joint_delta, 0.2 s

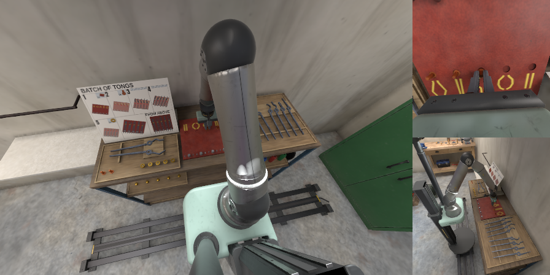R joints -15 30 -11 121 10 31 -4, 469 40 36, 0 0 -100, 0 100 0, 9. Torso joints 508. Base. Camera 0 137 685, 52 -10 -85, -19 -98 0

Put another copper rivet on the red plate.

R502505502501502494499491
